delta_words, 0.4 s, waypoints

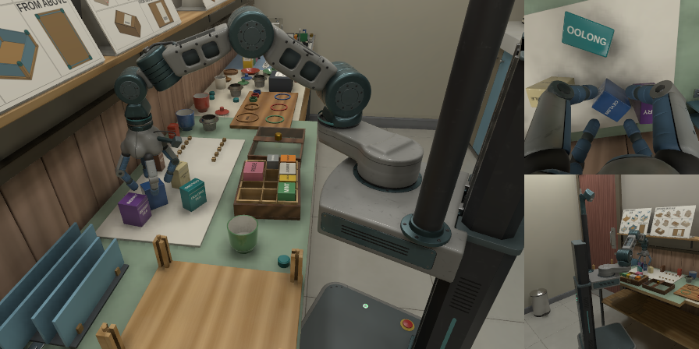R -309 514 791, -4 100 1, -90 -3 -44, 66, tips 0 -43 158, 43 0 157, 0 43 157, -43 0 158. Base. Camera 600, -1 54 84, 100 2 0

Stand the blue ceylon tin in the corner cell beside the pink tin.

R down 14 tipright 2 close 30t500514500i488500500m500489500r512500500 B500500500
